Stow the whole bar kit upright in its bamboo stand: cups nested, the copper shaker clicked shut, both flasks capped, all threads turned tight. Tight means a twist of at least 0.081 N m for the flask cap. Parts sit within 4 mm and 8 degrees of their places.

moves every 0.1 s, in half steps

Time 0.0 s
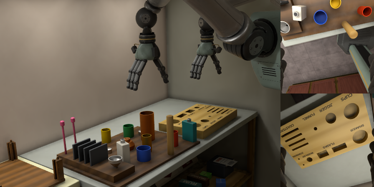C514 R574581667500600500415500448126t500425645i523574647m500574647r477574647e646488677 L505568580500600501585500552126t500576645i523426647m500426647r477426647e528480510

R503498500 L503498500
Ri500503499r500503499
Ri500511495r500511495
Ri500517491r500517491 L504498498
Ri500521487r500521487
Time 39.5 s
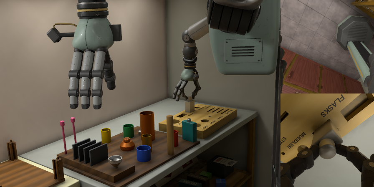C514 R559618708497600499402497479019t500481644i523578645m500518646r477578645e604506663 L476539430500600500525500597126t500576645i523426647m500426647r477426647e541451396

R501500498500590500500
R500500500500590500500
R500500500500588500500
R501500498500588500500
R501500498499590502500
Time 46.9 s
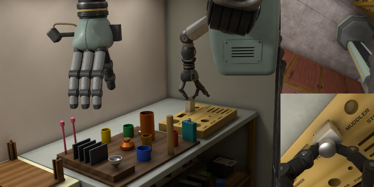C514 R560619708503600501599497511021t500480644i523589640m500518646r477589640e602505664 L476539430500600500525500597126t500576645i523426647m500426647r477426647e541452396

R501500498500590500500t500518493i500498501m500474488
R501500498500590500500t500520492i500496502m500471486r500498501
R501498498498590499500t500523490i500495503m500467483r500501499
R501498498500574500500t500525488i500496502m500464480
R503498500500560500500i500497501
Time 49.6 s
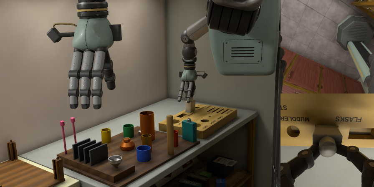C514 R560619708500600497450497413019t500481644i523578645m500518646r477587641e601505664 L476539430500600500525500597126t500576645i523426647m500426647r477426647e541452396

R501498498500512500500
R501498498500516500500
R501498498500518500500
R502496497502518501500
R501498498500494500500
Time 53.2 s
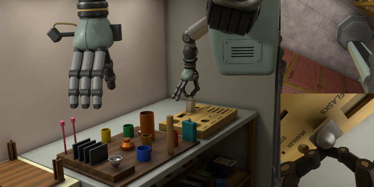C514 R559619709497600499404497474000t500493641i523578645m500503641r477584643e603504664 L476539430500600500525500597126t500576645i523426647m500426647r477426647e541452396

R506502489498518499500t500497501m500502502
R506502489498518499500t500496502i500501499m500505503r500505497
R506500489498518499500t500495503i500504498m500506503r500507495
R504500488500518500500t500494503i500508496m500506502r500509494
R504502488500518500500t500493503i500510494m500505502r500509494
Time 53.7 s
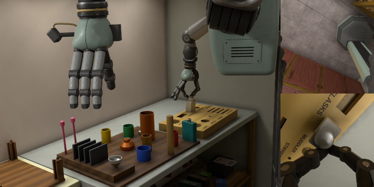C514 R560618709497600499400497491000t500492642i523581644m500508645r477587641e603504663 L476539430500600500525500597126t500576645i523426647m500426647r477426647e541452396

R506502489498520499500t500490504i500515491m500507502r500512491
R506502489498518499500t500488505i500513491r500508494
R503502490497510500500t500487505i500513491r500505496
Rt500488504i500509493r500506495
R502504491t500489503
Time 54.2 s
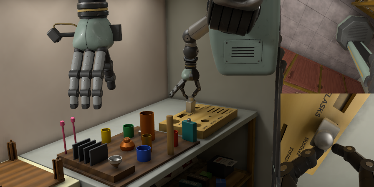C514 R560618709497600499400497503011t500485644i523600631m500514646r477599632e603504663 L476539430500600500525500597126t500576645i523426647m500426647r477426647e541452396

R502504491500500500500
hold
R501504496
Rt500498501
R501498498500500500500t500499501
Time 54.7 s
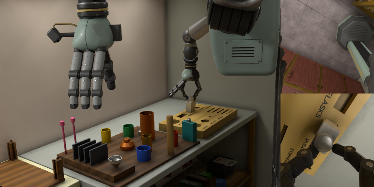C514 R560618708497600499400497503019t500478646i523602630m500515646r477602630e603503663 L476539430500600500525500597126t500576645i523426647m500426647r477426647e541452396

Rt500501500
Rt500502500
Rt500504499
Rt500504499
Rt500505499
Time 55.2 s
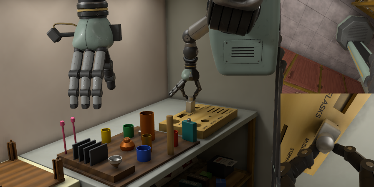C514 R560618708497600499400497503018t500480646i523602630m500515647r477602630e603503663 L476539430500600500525500597126t500576645i523426647m500426647r477426647e541452396

Rt500505499
hold
Rt500504499
Rt500503499m500499500
Rt500499499m500503500
Rt500494498m500507499
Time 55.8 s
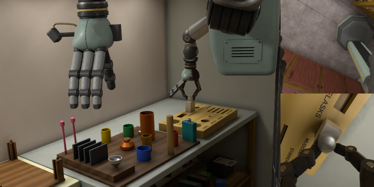C514 R560618708497600499400497503017t500482646i523602630m500517647r477602630e603503663 L476539430500600500525500597126t500576645i523426647m500426647r477426647e541452396

Rt500489499m500512499
Rt500489499
Rt500493500m500505500
hold
hold
hold
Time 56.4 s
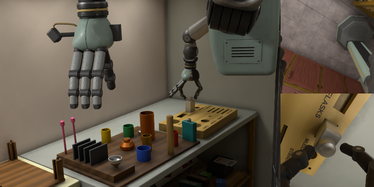C514 R560618708497600499400497503038t500471644i523602630m500527646r477602630e603503663 L476539430500600500525500597126t500576645i523426647m500426647r477426647e541452396

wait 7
R502498497500502500500t500502500m500498500
R501498496t500505500m500494500
Rt500509500m500491500
Rt500511500m500489500
Rt500505499i500500499m500491498r500499500
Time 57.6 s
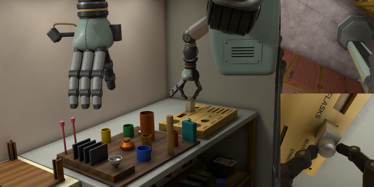C514 R560618708497600499400497504024t500478645i523602630m500520646r477602630e603503663 L476539430500600500525500597126t500576645i523426647m500426647r477426647e541452396

Rt500514495i500497502m500478491r500497503
R501500498500504500500t500523489i500495504m500466481r500494505
R501500498500508500500t500525488i500494505m500464479r500493505
R501500498500512500500t500526488i500495503m500463479r500493505
R501498498502516501500i500496502m500464480r500493505
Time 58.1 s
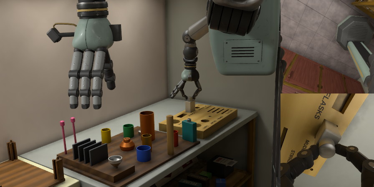C514 R560619708497600499401498510019t500480644i523592638m500517645r477594636e603504663 L476539430500600500525500597126t500576645i523426647m500426647r477426647e541452396

R502498497502518501500i500497502r500493504
R501498498500518500500i500493504r500493504
R501498498500514500500r500493504
R501498498500494500500r500493504
Ri500495502r500493503
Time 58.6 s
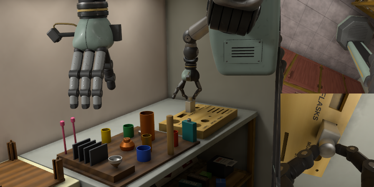C514 R560619708497600500402497518019t500480644i523584642m500517645r477584642e604503663 L476539430500600500525500597126t500576645i523426647m500426647r477426647e541452396

Ri500495502
hold
Ri500496502r500498501
Rt500514495i500499501m500478491r500500501
R501498498502502501500t500501500i500501499m500498500r500501500
R501498498502504501500t500499500i500502499m500501500
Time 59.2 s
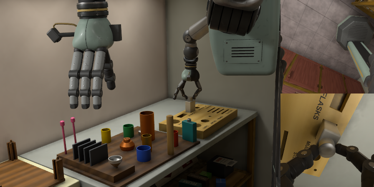C514 R560618708497600500402497517022t500479644i523579644m500519646r477579645e604503663 L476539430500600500525500597126t500576645i523426647m500426647r477426647e541452396

hold
R501498498t500500499
R501496498t500499500m500500499
R501486498t500496500m500504500
R500470497500498500500t500493500i500511494m500507500r500511494
R491456495500488500500i500514492r500514492
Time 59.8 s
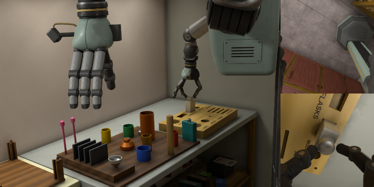C514 R560616708497600500402497518030t500475644i523583643m500523646r477581644e605502663 L476539430500600500525500597126t500576645i523426647m500426647r477426647e541452396

R475448490500474500500t500496501i500513492m500504501r500514492
R460456483500460500500i500512491r500513491
R453474475500448500500i500509493r500510492
R456490465500442500500i500507494
R467496458500442500500r500504496
